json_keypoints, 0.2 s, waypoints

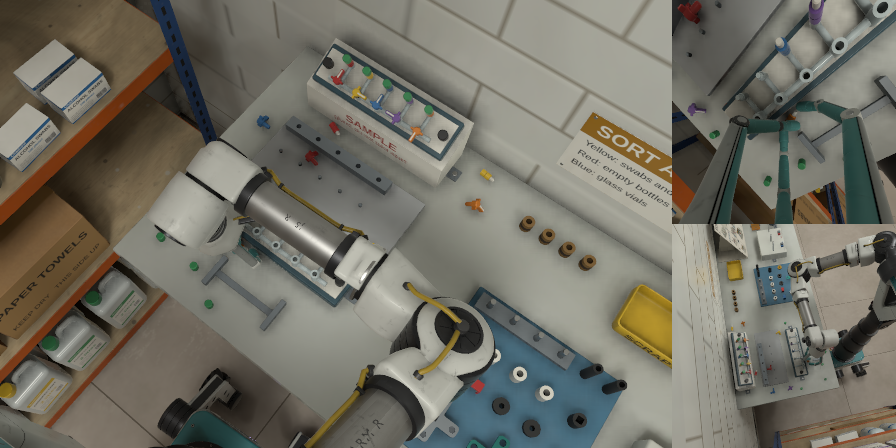R 423 91 16, 25 6 -97, -94 -21 -26, 38, tips 0 21 185, 24 14 200, -23 13 200. Base. Camera 191 -249 1006, 32 20 -92, 54 -84 0
{"arm": {"points": [393.2, 84.3, 132.1, 450.6, 97.1, 23.5, 396.2, 84.8, 8.7], "thumb": [0.0, 21.1, 185.2], "index": [24.5, 13.8, 199.8], "middle": [-23.0, 13.0, 200.0]}, "base": [0.0, 0.0, 0.000]}

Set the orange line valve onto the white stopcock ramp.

{"arm": {"points": [393.5, 84.1, 131.4, 449.4, 96.5, 22.5, 398.1, 84.9, 8.5], "thumb": [0.0, 21.3, 185.2], "index": [23.0, 12.8, 200.4], "middle": [-19.6, 11.1, 200.5]}}
